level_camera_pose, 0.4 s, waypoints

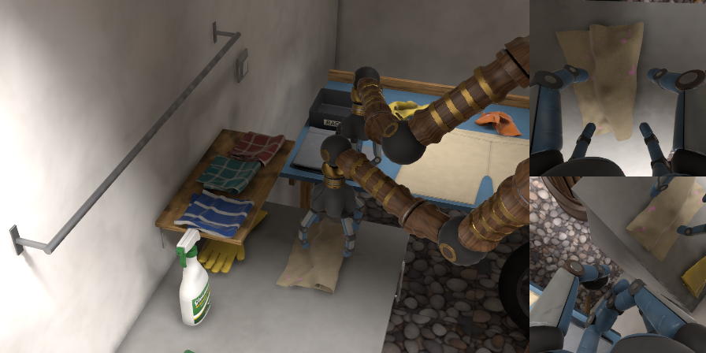R 256 1187 1649, -12 93 -35, -95 0 32, 73, tips 0 -32 179, -25 0 113, 0 61 181, 14 0 153. L 171 1222 1396, 0 100 0, 89 0 46, 143, tips 0 82 179, 80 0 179, 0 -81 179, -79 0 179. Base. Camera 2206, -1 59 81, 100 1 0
R564797662488593465405500532073t500500500i500500500m500500500r500500500 L543806599500600500589500546143t500500500i500500500m500500500r500500500 B500500500

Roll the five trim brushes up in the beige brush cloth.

Rt500499500i499500500r502500498 L543808599500600500589501546144t500500499i502500500m500499500r497500500
